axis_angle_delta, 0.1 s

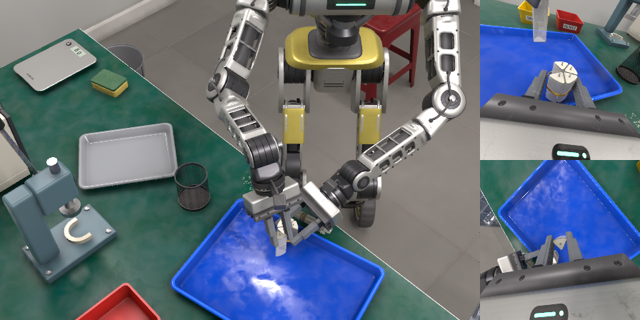R 662 -176 891, 37 21 -91, 49 -87 0, 24. L 581 -157 795, 54 -77 -34, -82 -57 0, 50. Camera 1368 -216 1936, -66 -4 -75, -3 100 -3

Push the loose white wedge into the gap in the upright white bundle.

right position: -3.6 1.6 0.6; rotation: 0.58 0.46 -0.67 0.6; gripper: 2.2
left position: 0.0 0.0 0.0; gripper: 4.6
